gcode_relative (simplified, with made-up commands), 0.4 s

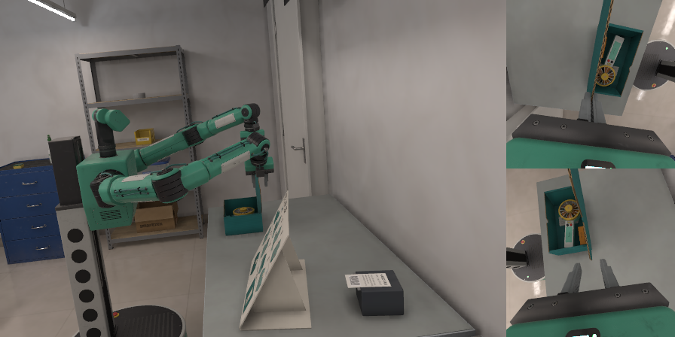R 676 -306 240, 6 50 -86, 99 -12 1, 37. L 707 -39 308, -1 0 -100, -99 12 1, 2. Base. Camera 390 -1899 647, 16 97 -21, 98 -18 -9

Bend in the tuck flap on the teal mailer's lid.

T2 G91 G1 X-27.8 Y3.8 Z-4.4 A-1.6 B-14.0 C0.4 S0.0
